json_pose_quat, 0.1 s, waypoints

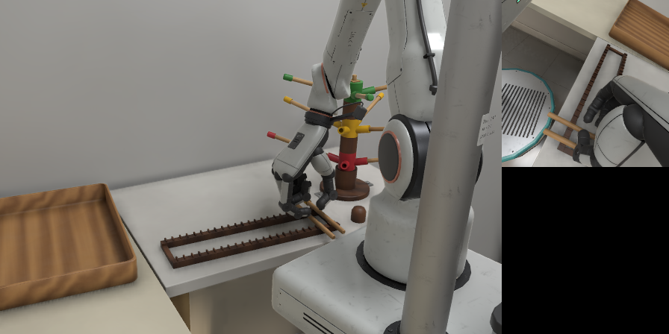R 399 -143 40, -25 -20 -95, 25 93 -26, 5, tips 24 47 155, 26 86 156, 9 62 105, -14 57 94, -30 55 85. Base. Camera -327 658 617, 70 -59 -40, -64 -77 2
{"arm": {"position": [0.399, -0.143, 0.040], "rotation": [0.111, -0.142, -0.977, 0.117], "gripper": 0.005, "thumb": [0.024, 0.047, 0.155], "index": [0.026, 0.086, 0.156], "middle": [0.009, 0.062, 0.105], "ring": [-0.014, 0.057, 0.094], "little": [-0.030, 0.055, 0.085]}, "base": [0.000, 0.000, 0.000]}

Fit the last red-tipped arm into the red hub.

{"arm": {"position": [0.398, -0.143, 0.037], "rotation": [0.114, -0.141, -0.977, 0.113], "gripper": 0.006, "thumb": [0.023, 0.046, 0.155], "index": [0.025, 0.086, 0.157], "middle": [0.009, 0.062, 0.106]}, "base": [-0.001, 0.000, 0.000]}
